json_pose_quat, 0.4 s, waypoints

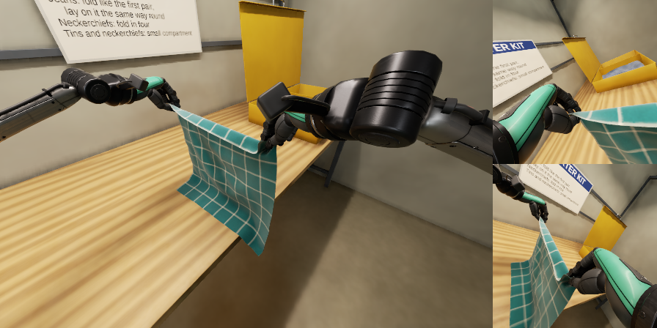R 477 -47 1110, 36 26 -90, 89 18 41, 0, tips 14 44 124, 25 49 125, 4 50 127, -13 47 122, -28 49 110. L 706 223 1102, 47 -31 -83, -83 16 -53, 0, tips 15 -44 122, 21 -57 125, 4 -57 124, -13 -53 122, -28 -54 109. Base. Head 0 28. Camera 156 0 1291, 80 0 -59, 0 -100 0
{"right": {"position": [0.477, -0.047, 1.110], "rotation": [0.063, 0.601, 0.766, 0.219], "gripper": 0.000, "thumb": [0.014, 0.044, 0.124], "index": [0.025, 0.049, 0.125], "middle": [0.004, 0.050, 0.127], "ring": [-0.013, 0.047, 0.122], "little": [-0.028, 0.049, 0.110]}, "left": {"position": [0.706, 0.223, 1.102], "rotation": [0.095, -0.584, 0.757, -0.278], "gripper": 0.000, "thumb": [0.015, -0.044, 0.122], "index": [0.021, -0.057, 0.125], "middle": [0.004, -0.057, 0.124], "ring": [-0.013, -0.053, 0.122], "little": [-0.028, -0.054, 0.109]}, "base": [0.000, 0.000, 0.000], "head": [-0.001, 0.489]}

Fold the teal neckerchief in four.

{"right": {"position": [0.502, -0.068, 1.084], "rotation": [0.063, 0.602, 0.765, 0.218], "thumb": [0.018, 0.064, 0.115], "index": [0.019, 0.036, 0.120], "middle": [0.005, 0.041, 0.122]}, "left": {"position": [0.731, 0.202, 1.076], "rotation": [0.105, -0.583, 0.752, -0.289], "gripper": 0.001, "thumb": [0.017, -0.052, 0.118], "index": [0.020, -0.048, 0.122], "middle": [0.004, -0.054, 0.123]}}
